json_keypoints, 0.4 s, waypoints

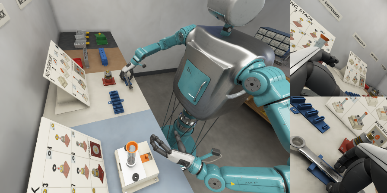R 401 -374 21, 0 0 -100, 100 1 0, 36, tips 15 21 124, 21 72 125, 4 72 125. L 393 223 155, 3 -100 -6, -98 -2 -21, 96, tips 15 12 123, 21 -106 124, 4 -106 125. Base. Camera 616 441 641, -32 -65 -69, -93 35 10
{"right": {"points": [401.0, -374.6, 140.8, 373.2, -374.7, 20.8, 429.0, -374.2, 20.9], "thumb": [15.3, 21.4, 124.1], "index": [21.1, 72.1, 125.1], "middle": [4.4, 72.3, 125.4]}, "left": {"points": [389.3, 343.2, 161.7, 336.8, 222.2, 142.8, 450.2, 224.8, 167.0], "thumb": [15.1, 11.9, 123.1], "index": [21.2, -105.6, 124.3], "middle": [4.1, -106.2, 125.3]}, "base": [0.0, 0.0, 0.000]}

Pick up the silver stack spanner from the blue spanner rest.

{"right": {"points": [400.7, -374.5, 140.4, 383.5, -374.6, 20.4, 418.4, -374.3, 20.4], "thumb": [15.3, 32.8, 124.1], "index": [21.1, 61.2, 125.1], "middle": [4.4, 60.8, 125.5]}, "left": {"points": [389.3, 343.1, 161.8, 336.8, 222.1, 142.9, 450.2, 224.7, 167.0]}, "base": [0.1, -0.1, 0.000]}
